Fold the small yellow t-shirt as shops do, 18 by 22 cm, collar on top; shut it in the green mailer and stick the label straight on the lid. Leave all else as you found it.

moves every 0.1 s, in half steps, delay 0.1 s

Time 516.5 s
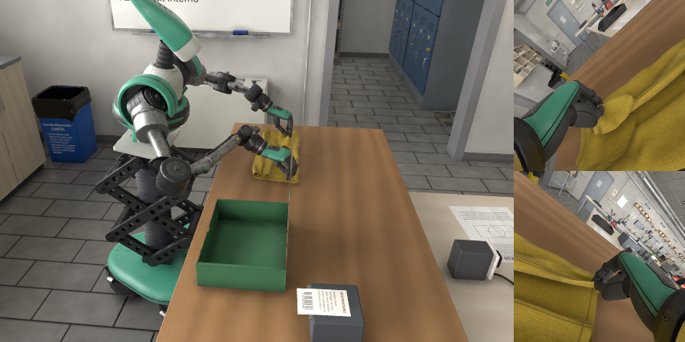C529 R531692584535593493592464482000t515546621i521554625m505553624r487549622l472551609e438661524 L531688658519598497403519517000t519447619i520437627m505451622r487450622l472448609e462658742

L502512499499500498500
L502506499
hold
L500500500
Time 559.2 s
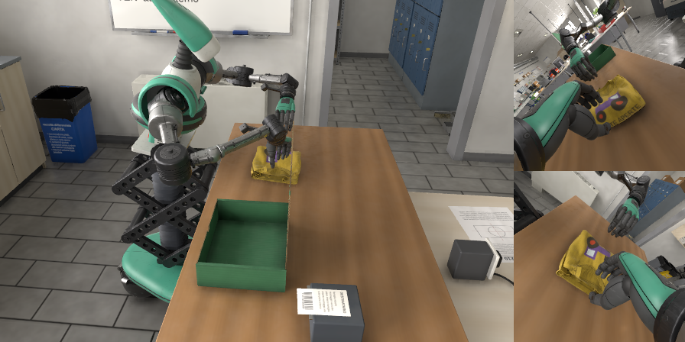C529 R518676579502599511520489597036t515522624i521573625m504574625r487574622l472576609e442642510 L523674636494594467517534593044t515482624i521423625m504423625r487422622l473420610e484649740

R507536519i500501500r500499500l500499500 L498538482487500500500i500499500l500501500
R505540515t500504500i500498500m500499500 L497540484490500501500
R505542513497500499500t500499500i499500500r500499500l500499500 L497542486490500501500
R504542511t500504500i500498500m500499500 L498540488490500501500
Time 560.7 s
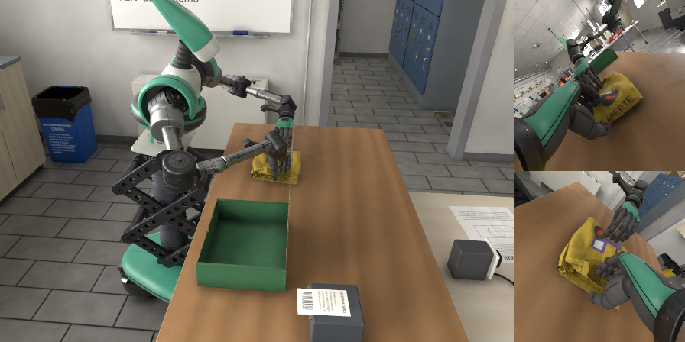C529 R520692585502600509521491597035t515522624i521572625m504572625r487573622l472575609e445650513 L522690630492588453516547587046t515483624i521423625m504423625r487422622l473421610e481660737

hold
hold
R498502501 L500502500
R498504501 L500504500
R500504500 L500504500
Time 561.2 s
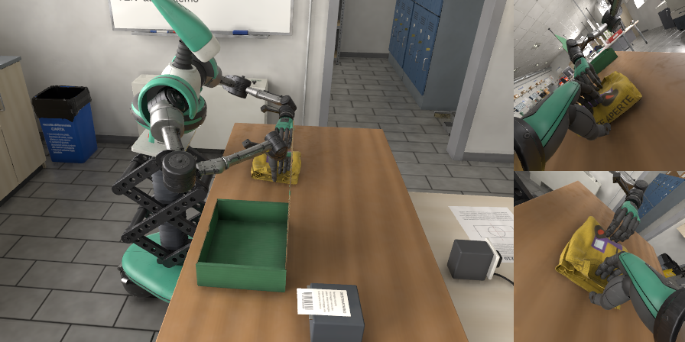C529 R520693585502600509521491597035t515522624i521572625m504572625r487573622l472575609e445650513 L522690630492588453516547587046t515483624i521423625m504423625r487422622l473421610e480660737

hold
hold
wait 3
R499502498 L498502501
R499506498 L498506501
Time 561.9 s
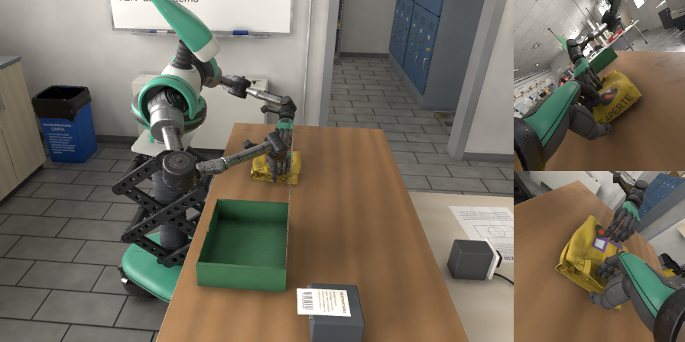C529 R520693585502600509521491597035t515522624i521572625m504572625r487573622l472575609e445650513 L522691630492588453516547587046t515483624i521423625m504423625r487422622l473421610e480661737

hold
hold
hold
hold
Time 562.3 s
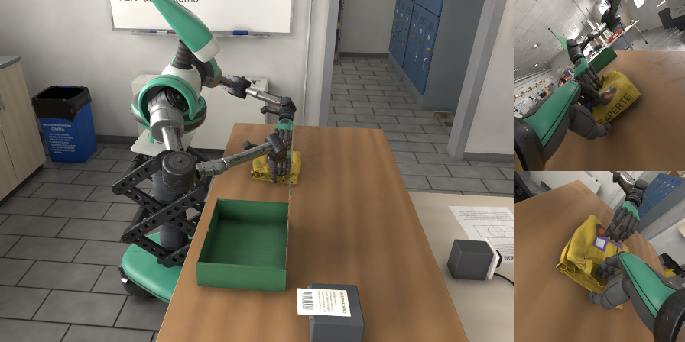C529 R520694585502600509521491597035t515522624i521572625m504572625r487573622l472575609e445651513 L522692630492588453516547587046t515483624i521423625m504423625r487422622l473421610e480661737

hold
hold
hold
R498502501 L500502500
R498504501 L500504500
R500504500 L500504500
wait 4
Lt499501500
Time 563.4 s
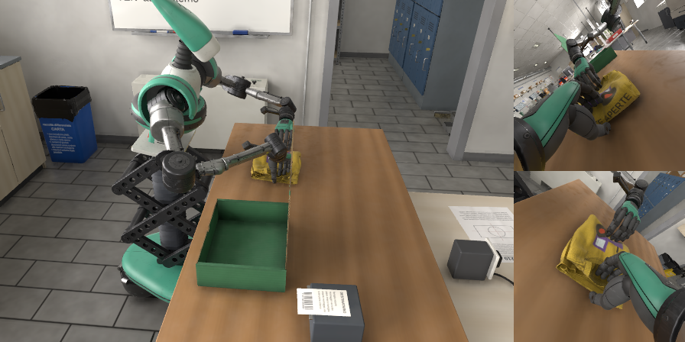C529 R520694585502600509521491597035t515522624i521572625m504572625r487573622l472575609e445651513 L522692630492588454516547587045t515483624i521423625m504423625r487422622l473421610e480661737

Lt499502501
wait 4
Rt500499501
Lt499503500
hold
Lt499503499
hold
Rt500499500
hold
Lt500503500
Rt500498500
Lt500503501
hold
Rt500498500
Rt500501500i500499500m500499500r500499500 Lt499502501i500501500m500501500r500502500l500499500
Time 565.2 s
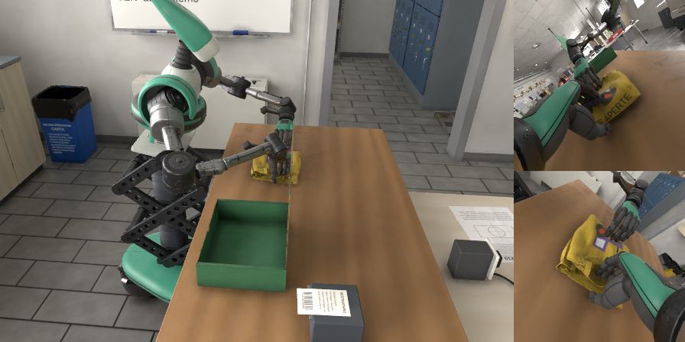C529 R520694585502600509521491597036t515522624i521572625m504572625r487573622l472575609e445651513 L522692630492588453516547587045t515483624i521423625m504423625r487422622l473421610e480661737

R501504502t500502500r500495500l500494500 Lt500499500r500506500l500505500
R499504503504500501500t501509498i500496499m500498499r500494500 Lt500490498i500506499m500503499l500506500
R499504504t502521495i500490498m500495499 L500506500t501478495i500512498m500506499r500505499
R501504504506500500500t504535487i499483495m500491497 L499506498t503467490i499518496m501510498r500503499l500503500
R502502506506500498500t504537482i499480493m500488496r500498500l500498500 Lt503470489i499517496m501511498r500504500l500504500
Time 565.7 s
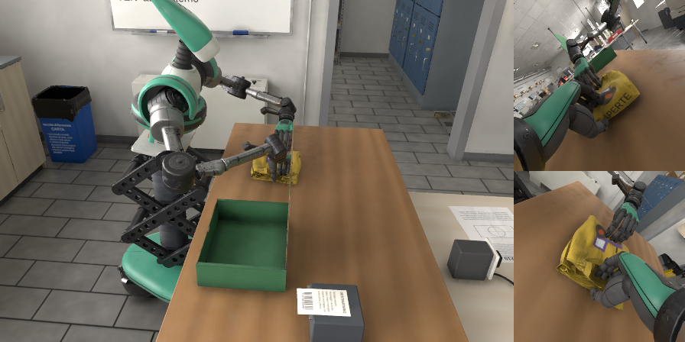C529 R520695585502599510521489597018t516534622i521566624m504569624r487567622l472569609e445651513 L522693630492588454516547587025t516469622i521431624m504427624r487428622l473426610e480661737

R500502506506500498500t503527486i499484495m500489497r500496500l500496500 L500502500t504472487i499518495m501512497r500506500l500506500
R500502506504500499500t502519490i500484495m500492498l501495500 L500504500t502482491i500515495m500511497r500507500l500507500
R501502504504500499500i500482494m500492498r500496500l501496500 Lt502483492i500517495r500507500l500506500
R501502504504500499500t503520489i500480493m501491498r500496500l500496500 L499504498t502482490i500519493m500508498r500506500l500506500
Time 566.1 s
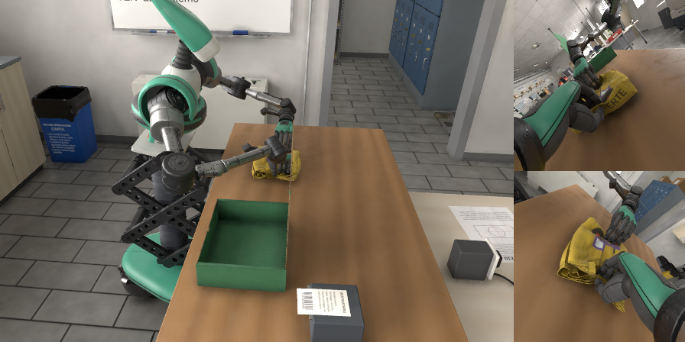C529 R520695587503599514521486597000t517549617i521562624m504561623r487563622l472565609e444652514 L522694630492588453516547587000t517451617i521437624m505438623r487434622l472433610e480662737

R501502504504500501500t503521488i499479492m501491497r500496500l500496500 Lt502481490i499521493m500509498r500506500l500505500
R501502504504500501500i498479492m501491497r500496500l500496500 L500504500t502480489i499521492m500510498l500504500
R501502502504500499500t502522487i497478491m500490496r500497500l500497500 Lt502479488i499522492m500510497r500504500l500503500
R501502502t502523487r500497500l500498500 L502502499t503477487i499523491m500511496r500504500l500503500
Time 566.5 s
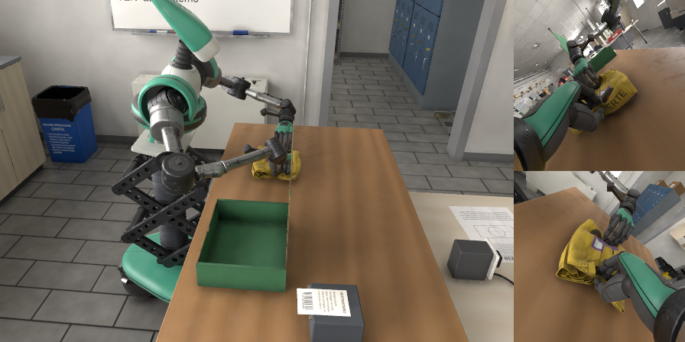C529 R520695587503598517521482596000t518549618i522562625m505560624r487559622l472560609e444652514 L522694629492588453516547587000t518452618i521438625m504440624r487440622l472439610e480662736

R501502502502500499500t503523486i498477490l500498500 Li498524490l500503500
Rt503523486i499476490m501490496r500498500 L500502500t502476486m501511496r500503500
L500502500t503476485i498526489m501511495r500503500l500502500
Rt505523486l500499500 Lt503475485m501512495l500502500
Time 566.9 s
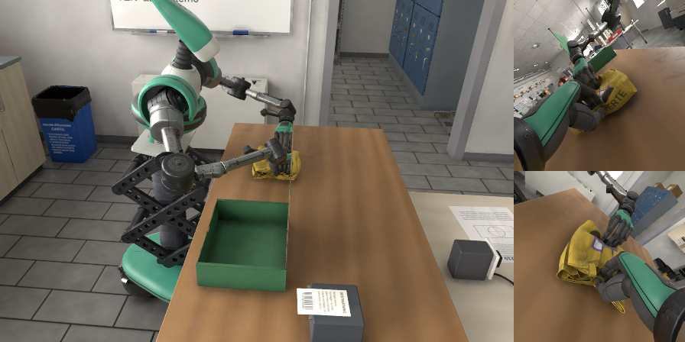C529 R520695588504598518520481596000t516550618i518563625m504559624r487557622l472558609e444652514 L522694629492588453516547587000t518451619i522437625m504441625r487443622l472442610e480662736

Rt504524485i501475490m500490496r500499500
Rm500490496 Lr501502499
Rm500490496r500498500l500499500 Li500527489m501512495r501503499l500501500
Rt503524485m500489495l500498500
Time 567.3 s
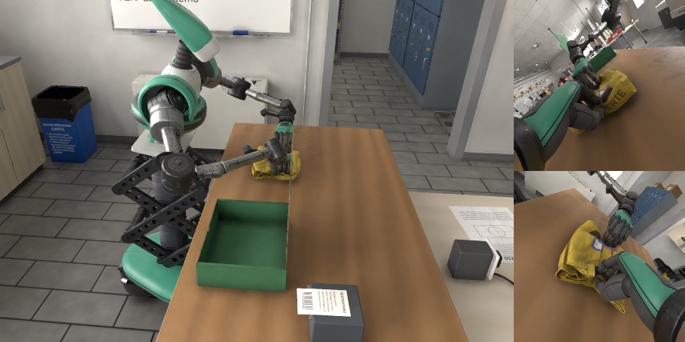C529 R520695588504598519520481596000t517551618i526558625m504558624r487556622l472558609e444652514 L522694629492588453516547587000t517451619i519437626m503442625r487444622l472444610e480662736

Rr500498500 Lt503474484
Rt503524485i493480491r500498500 Li497527488m501512494l500501500
Lt502473483r500502500
Rm502488495l500499500 Li496528488l501501500
Rr500498499
Rt504524484i492480491 Lr500502499
Lt502472483m501512494r500503499l500501500
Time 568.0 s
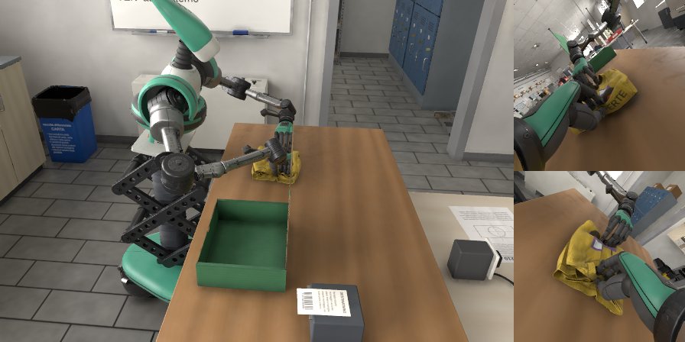C529 R521695588504598519521481596000t517552618i527556624m504558625r487553622l472555609e444652514 L522694629492588453516547587000t519452620i523438626m503443625r488446622l473445610e480662736

Rl500499500
Rt504525484m501487495
Rr500499500 Lm502512494
Lt502472482i496529487
Rt504526483i492479490r500498500l501499500
hold
Rm501487494 Lm501512494
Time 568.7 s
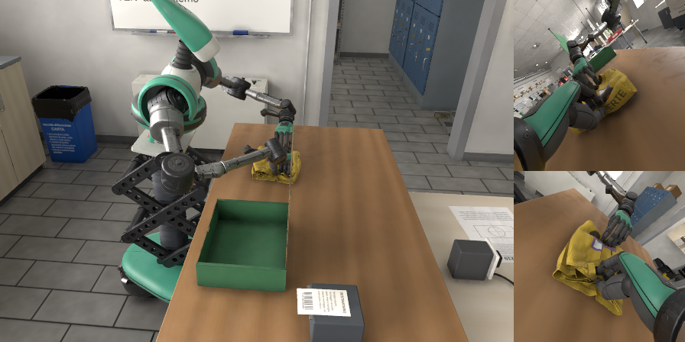C529 R521695588504598519521481596000t517552619i527556625m504557625r487553622l472554610e444652514 L522694629492588453516547587000t519451620i522438627m504443625r487447622l473446610e480662736

Rt505526483i495477489
Rm502486493
hold
hold
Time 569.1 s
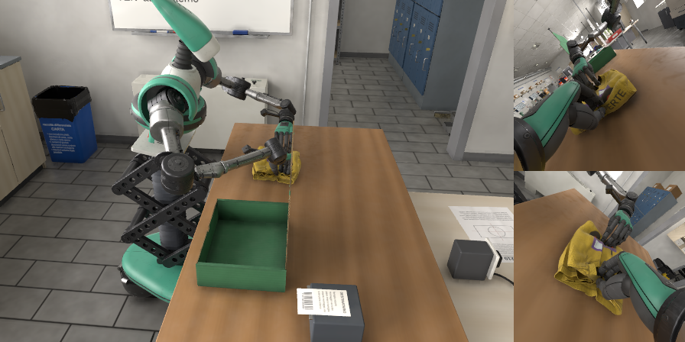C529 R520695588504598519520481596000t514552619i522558625m503558626r487552622l473553610e444652514 L522694629492588453516547587000t519451620i521438627m504444625r487447622l473446610e480662736

R500506500501500502500i498475489
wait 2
Ri498475488l500499500
Rr501498500
R498506501
R498502501 L500498500
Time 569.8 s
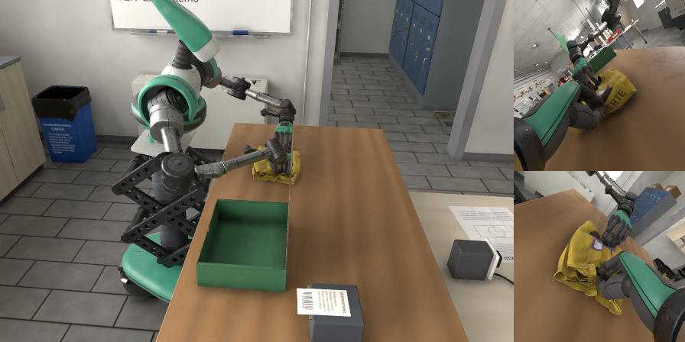C529 R521694588504598519521480596000t514552619i522558626m504558626r487552622l473552610e444652514 L522694629492588453516547587000t519451620i521438627m504444625r487447622l473446610e480662736

R498500501r500499499 L500494500
R498494501500500500500e501490497 L500488500502500499500
R498486501 L500484500
R500480500502500499500 L500478500502500499500e508484504
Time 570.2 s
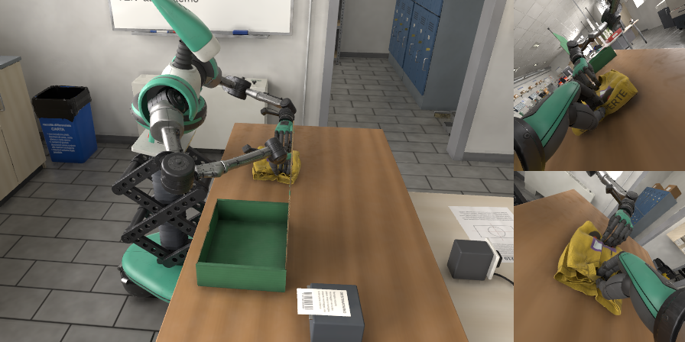C529 R520694588504598519521480596000t514552619i522558626m504558627r488551622l473552610e444652513 L522693629492588454516547587000t519451620i521438627m504444625r488448622l473446610e480662736

R500476500 L500476500
R500472500504500501500 L500472500503500501500
R498472501 L497472499504498501500
R497472499504500499500 L497472499504498499500
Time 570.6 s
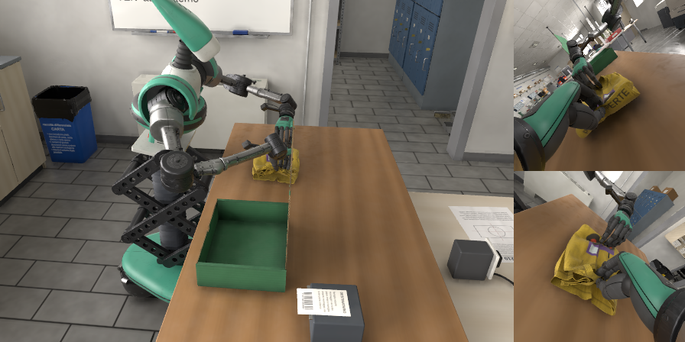C529 R520688588504598521521478595000t514552619i522558626m504558627r488551621l473552610e444650513 L522688629492589455516545588000t519451620i521438627m504444625r488448622l473446610e482659737

R496472499504498499500 L496474499504498499500
R496474499 L496472499
R496474499502498499500 L496472499504500499500
R496474499504500501500 L496476499
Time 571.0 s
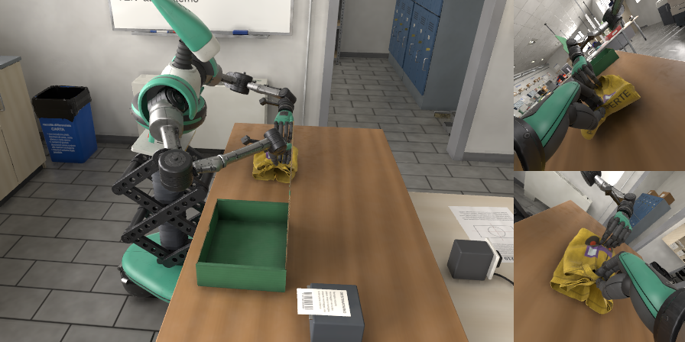C529 R520683588505597523519476595000t514552619i522558626m504558627r488551621l473552610e443648512 L522682629493590457515543589000t519451620i521438627m504445625r488448622l473446610e483656738

R496478499504500501500 L494478500502498499500
R496484499 L494482500503498501500
R496486499 L496486499
L497492499
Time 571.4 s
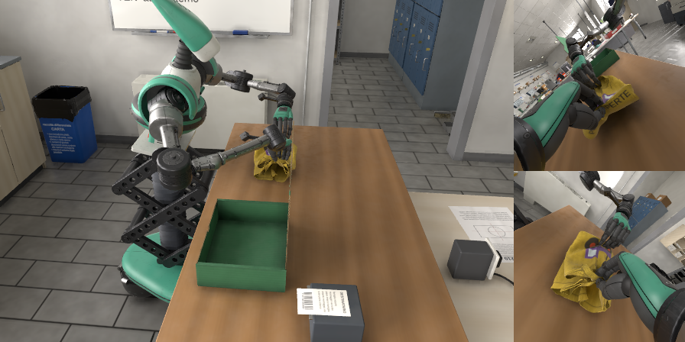C529 R519679588505597525519474595000t514552619i522558626m504558627r488551621l473552610e442647511 L521678629493591459515541590000t519451620i521438627m504445625r488448622l473446610e483654738

hold
R500500500 L500498500
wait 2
R500502500 L500502500
R502506499 L503506501
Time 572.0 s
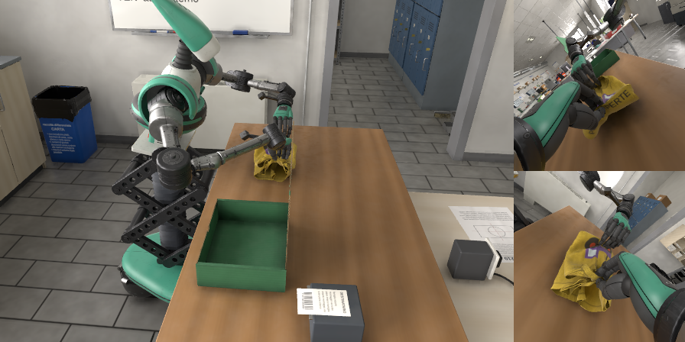C529 R519678588505597525519474595000t514552619i522558626m504558627r488551621l473552610e442647511 L521678629493591459515541590000t519451620i521438627m504445625r488448622l473446610e483654738

R502512499 L503512501498500501500
R504516501498500501500 L504516501
R504522501496500499500 L504522501496502499500
R506526500496502499500 L504526501496502499500
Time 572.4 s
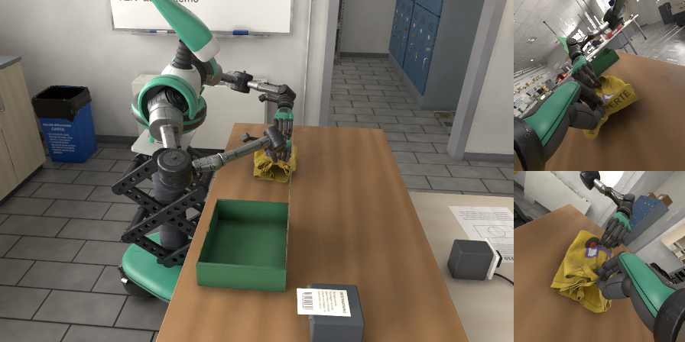C529 R519681588504597524519475595000t514552619i522558626m504558627r488551621l473552610e443648512 L521680629493591458515542590000t519451620i521438627m504445625r488448622l473446610e483655738

R504528501496502501500 L505530502496502499500
R503528501496502501500 L504530501496502501500e497508499
R502528499 L503530501496500501500
R500528500496500499500 L501528502l500501500
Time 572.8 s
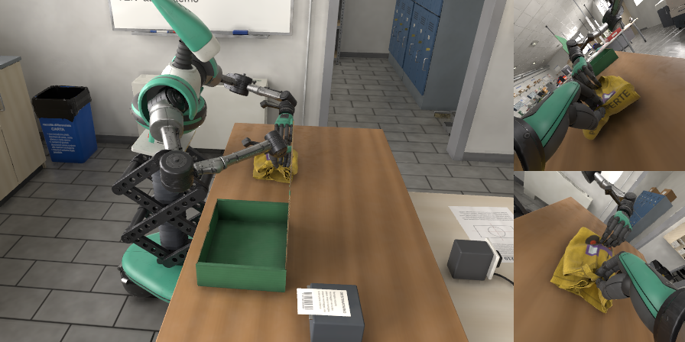C529 R520687588504598521521478595000t514552619i522558626m504558627r488551621l473552610e444650513 L522687629492589455516545588000t519451620i521438627m504445625r488448622l473446610e482658737

R500526500 L501528502498500501500
R500524500 L500526500
R499518498498500501500 L500520500
R499512498 L500514500498500501500
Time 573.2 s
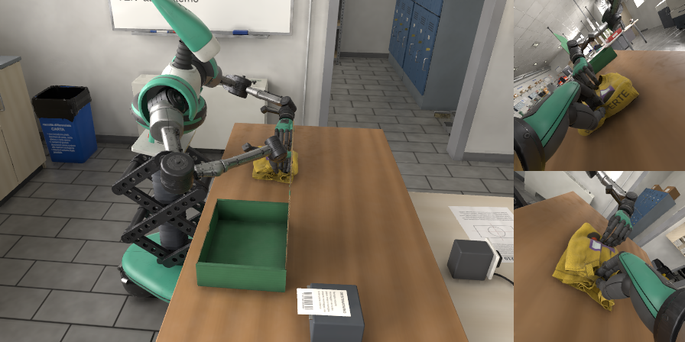C529 R520693587504598520520480596000t514552619i522558626m504558627r488551621l473552610e444651513 L522692629492589454516546587000t519451620i521438627m504445625r488448622l472447610e481660737

R500508500 L500508500
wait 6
R499500498
R499500498498500501500t505521487i497479490m500487493r500501500l500501500
R499500496t503505498i498489496m500493496r500504500l499505500
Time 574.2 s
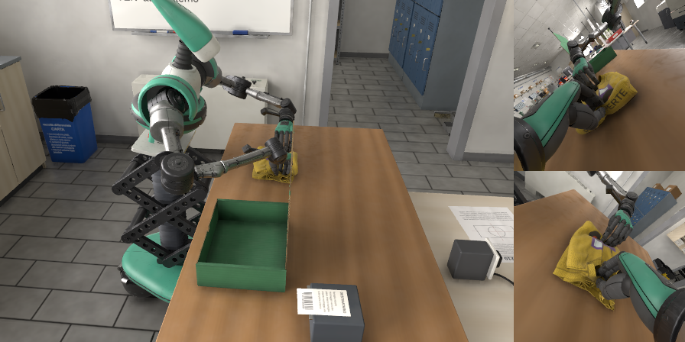C529 R520694587504598519520481596000t514552619i522558626m504558627r488551621l473552610e444652513 L522693629492588453516547587000t519451620i521437627m504445625r488448622l472447610e481661737

R499500496496500501500t501488504i497498499m500498498r500507500l500505500
R498500494t500479506i496505500m501504499r500509500l500509500
R498498494496500501500t502480506i497501500m501499499r500504500l500505500
R500498494496500501500t502480503i499507500m501505499r500507500l500508500
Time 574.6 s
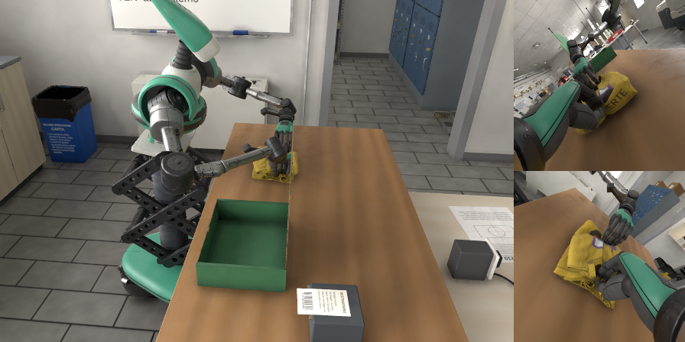C529 R520694587504598517520483596000t514543622i521558625m504559626r488557621l473558609e444651513 L522693629492588453516547587000t519451620i521438627m504445625r488448622l472447610e481661737

R500498494494500500500t501495501i500502500m500502499r500503500l500503500
R498498494t500493500i501507500m500508499r500508500l500508500
R498494494496500501500t500500499i501502500m500504499r500502500l500503500
R498488494496500501500t500495499i500506500m500509499r500507500l500507500
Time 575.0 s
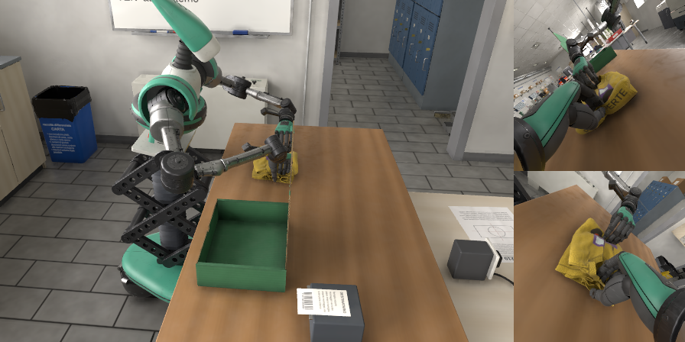C529 R520693585503599514521486597020t516528625i521563626m504564625r488563621l473565610e444651513 L522693629492588453515547587000t519451620i521438627m504445625r488448622l472447610e481661737

R497478492496500501500t500500499i500502500m500501501r500502500l500502500
R495466493496500501500t500494500i500507500m500505501r500507500l500507500
R495456491496502501500t500497500i500504500m500501501r500504500l500504500e497474491
R490454489498508501500t500494500i500506500m500504500r500506500l500506500
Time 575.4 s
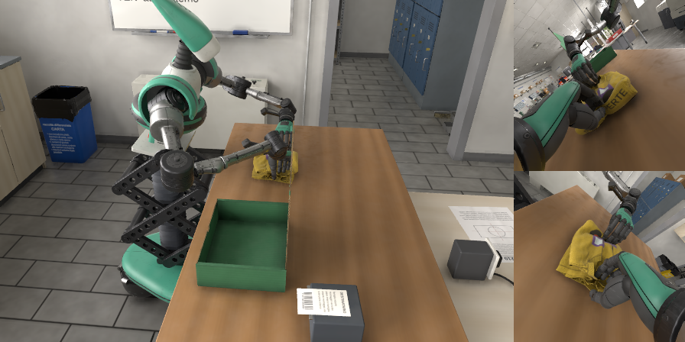C529 R519689584502599511521489597029t515525624i521568626m504570625r487569621l472570610e444649512 L522693629492588453515547587000t519451620i521438627m504445625r488449622l472447610e481661737

R485456482500516500500t500498500i500502500m500501500r500502500l500502500
R481458475500520500500t500496500i500503500m500503500r500504500l500504500
R476460468500520500500r500502500
R474466469500518500500t500497500i500503500m500503500r500503500
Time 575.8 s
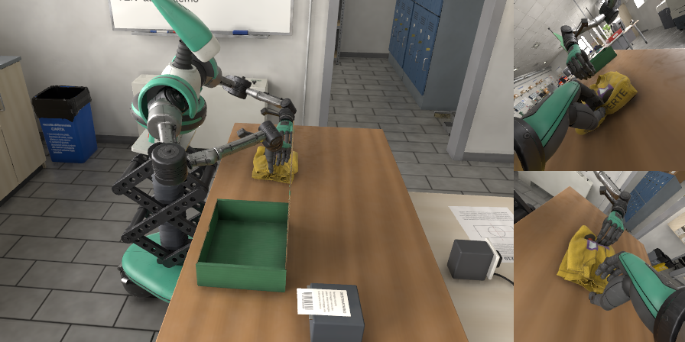C529 R516680580503599510530489595038t515521624i521573626m504573625r487574621l472576610e439641509 L522693629492588453515547587000t519451620i521438627m504445625r488449622l472447610e480661737

R477472470500516500500l500502500
R481478475500512500500
R485484482501508502500
R492492490
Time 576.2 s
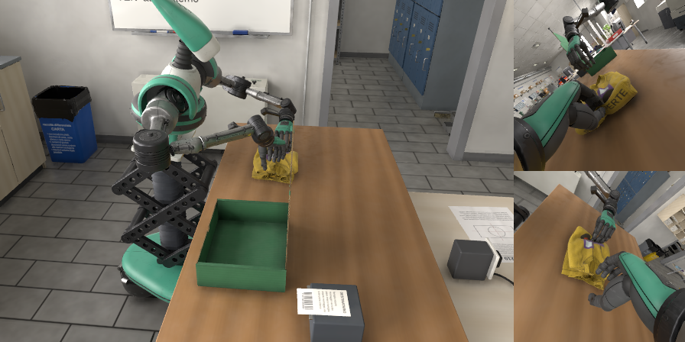C529 R512674574505599510540489591043t515518624i521576626m504576625r487577621l472579610e429629507 L522693629492588453515547587000t519451620i521438627m504445625r488449622l472447610e480661737

R499496496500502500500
R500500500
hold
Lt501474484i498528488m500510495
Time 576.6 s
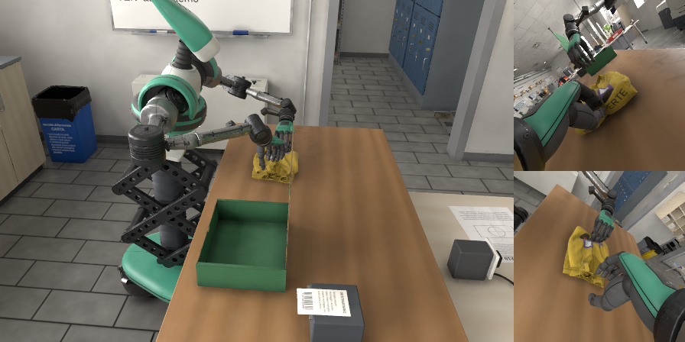C529 R511673572505599510542489590043t515518624i521576626m504576625r487577621l472579610e427626506 L522693629492588453515547587000t519451620i521438627m504445625r488449622l472447610e480661737

R500498500500502500500 Lt500481490i498524491m500508496
R502498499 Lt499485493i498521492m500507497
R504498499500504500500 L500498500t499491496i499517494m501504498r500499500l500498500
R506498500500506500500 L500498500502500499500t498504502i502510497m501499500r500495500l500495500
R507498502500508500500 L501496502t497515504i502502499m501494501r500491500l500490500
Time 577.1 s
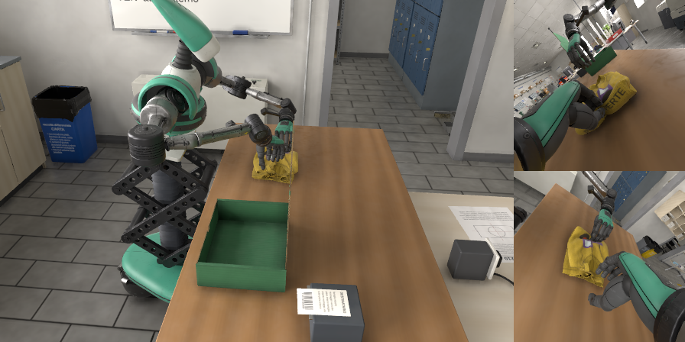C529 R511673572505599510544489589043t515518624i521576626m504576625r487577621l472579610e427626506 L522693629492588454515547587000t518451620i519437627m503445625r488449621l472447610e480661737

R508498504500510500500 L499496503502500499500t496515504i501503498m500496500r500493500l500493500
R508498504500512500500 L499494503502500499500t497519503i501495499m500490500r500490500l500491500
R510498503500512500500 L501494502t499507501i501498500m500497500r500497500l500497500
R511498502500512500500 L501494502502500499500t500507500i500493500m500494500r500493500l500493500
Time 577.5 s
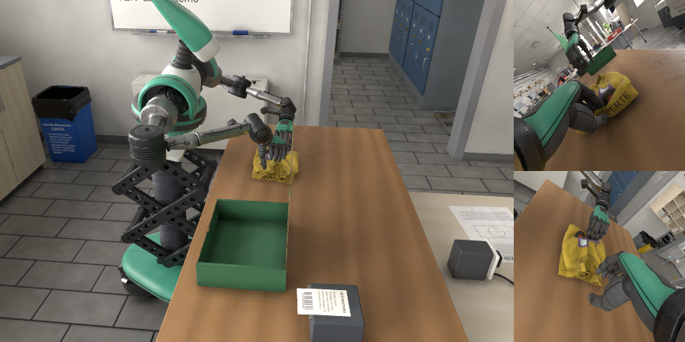C529 R513673573505599509550489586043t515518624i521576626m504576625r487577621l472579610e427626506 L522693630492589455516546587012t515467624i521440625m504439625r488440621l472438610e481660737

R512500504498512501500t500499500m500501500 L501494502504500499500t500501499i500498500m500499500r500497500l500497500
R512500504498512501500 L499492503t500506500i500492500m500493500r500492500l500492499
R513498506498514501500 L499490503504500499500t500502500i500498500m500498500r500497500l500498500
R513498506498514501500 L499486503504498501500t500507500i500493500m500493500r500493500l500493500
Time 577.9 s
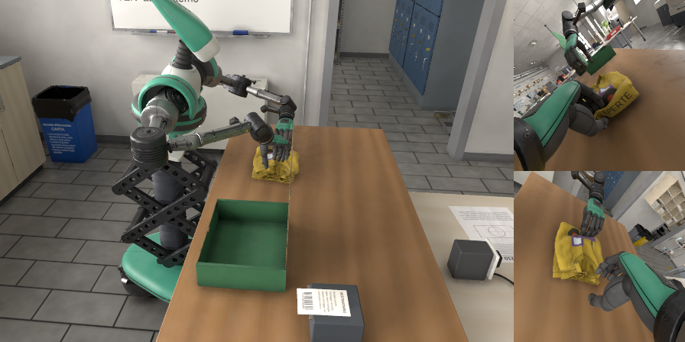C529 R515673573505600508557490581044t515517624i521576626m504577625r487577621l472579610e428628507 L522691630493590456516544588024t515473624i521434625m504434625r488434621l472431610e481659737

R513500508498514501500i500501500r500501500 L501482502506496500500t500502500i500498500m500498500r500498500l500498500
R515502507496516501500 L503468501508494499500t500507500i500493500m500492500r500493500l500493500
R518502511496516501500 L503452501510490499500t500502500i500498500m500498500r500498500l500498500
R519502512496518501500 L505442502512488498500t500506500i500494500m500494500r500494500l500494500
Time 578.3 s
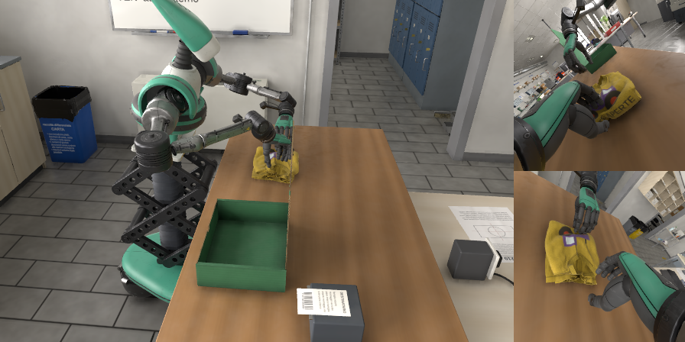C529 R518673575505600506566492575045t515517624i521577626m504577625r487577621l472579610e431631507 L523688631494592460514540590035t515478624i521428625m504428625r488428621l472426609e482657738

R519500512498518501500t500499500l500501500 L505446502512486498500t500502500i500498500m500498500r500498500l500498500
R517500511499516503500 L506462500511484500500t501504500i500496500m500496500r500496500l500496500
R517502511499514503500 L508478497510480503500e506474506
R517502511498514501500 L508490497508474504500
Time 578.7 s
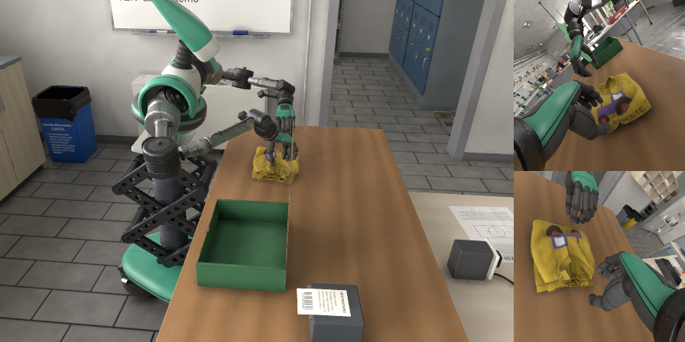C529 R522673577504600504574494567045t515517624i521577626m504577625r487578621l472580610e436637508 L524677631498595468505532594044t515482624i521424625m504423625r488423621l472421610e484651739

R517500511500514500500 L508496499508470504500
R515502512501512502500 L508500499506468506500t500501500
R515502512501512502500 L512498498506466506500
R515502512501512502500 L511500496506466506500
